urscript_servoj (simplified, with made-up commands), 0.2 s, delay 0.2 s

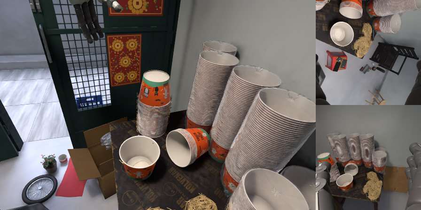R joints 51 23 -3 144 -84 -20 -161, 465 -11 644, 56 82 -8, 83 -56 0, 126, tips 0 -75 145, 23 74 147, 0 74 147, -23 74 147. L joints 67 132 -31 131 -69 24 -79, 343 521 582, 64 8 -76, 75 -24 61, 126, tips 0 90 136, 23 -89 138, 0 -89 138, -23 -89 138. Torso joints 792. Camera 738 101 716, -35 73 -59, 87 48 8
right: servoj([0.8891, 0.3989, -0.0494, 2.5124, -1.4627, -0.3577, -2.8127])
right: rq_move(0)
right: set_thumb([0.000, -0.075, 0.145])
right: set_index([0.023, 0.074, 0.147])
right: set_middle([0.000, 0.074, 0.147])
right: set_ring([-0.023, 0.074, 0.147])
left: servoj([1.1748, 2.2976, -0.5415, 2.2902, -1.1968, 0.4200, -1.3771])
left: rq_move(0)
left: set_thumb([0.000, 0.090, 0.136])
left: set_index([0.023, -0.089, 0.138])
left: set_middle([0.000, -0.089, 0.138])
left: set_ring([-0.023, -0.089, 0.138])
set_torso([0.792])

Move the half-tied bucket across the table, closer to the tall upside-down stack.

left: servoj([1.1659, 2.1953, -0.5686, 2.3805, -1.2003, 0.2284, -0.4751])
left: set_thumb([0.000, 0.073, 0.145])
left: set_index([0.023, -0.069, 0.146])
left: set_middle([0.000, -0.069, 0.146])
left: set_ring([-0.023, -0.069, 0.146])
